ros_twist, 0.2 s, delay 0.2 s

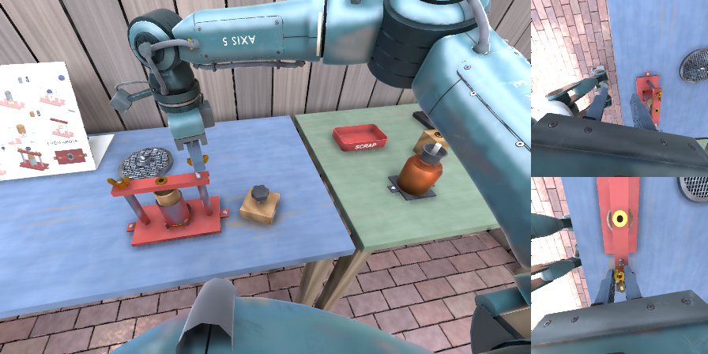R 463 54 1036, 1 -1 -100, 98 19 0, 17. L 340 307 1156, -1 -1 -100, 94 -34 -1, 40. Base. Camera 109 -15 1327, 70 -13 -71, -18 -98 0

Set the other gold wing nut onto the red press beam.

right_twist: {linear: {x: 0.008, y: 0.016, z: -0.018}, angular: {x: 0.00, y: 0.00, z: 0.00}}
right_gripper: {position: 0.010}
left_twist: {linear: {x: 0.000, y: 0.000, z: 0.000}, angular: {x: 0.00, y: 0.00, z: 0.00}}
left_gripper: {position: 0.040}
cmd_vel: {linear: {x: 0.000, y: 0.000}, angular: {z: 0.00}}
